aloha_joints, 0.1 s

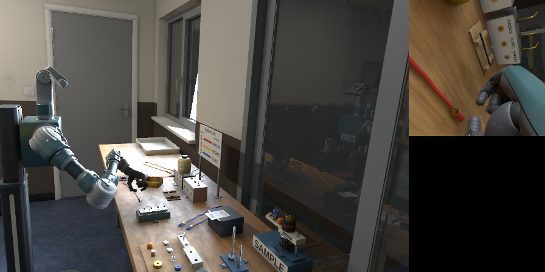R joints 47 37 -67 125 8 -115 44, 469 -147 44, 2 -56 -83, 100 4 0, 7, tips 17 31 107, 18 62 108, 7 43 74, -10 41 65, -22 39 60. Torso joints 634. Base. Camera 192 -1567 653, 39 90 -20, 92 -39 5
[0.820, 0.641, -1.163, 2.180, 0.148, -2.014, 0.776, 0.07, 0.017, 0.031, 0.107, 0.018, 0.062, 0.108, 0.007, 0.043, 0.074, -0.010, 0.041, 0.065, -0.022, 0.039, 0.060, 0.634, 0.000, 0.000, 0.000]

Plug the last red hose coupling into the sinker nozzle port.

[0.809, 0.638, -1.170, 2.167, 0.136, -1.999, 0.781, 0.07, 0.017, 0.031, 0.107, 0.018, 0.062, 0.108, 0.007, 0.043, 0.074, -0.010, 0.041, 0.065, -0.021, 0.039, 0.059, 0.634, 0.000, 0.000, 0.000]
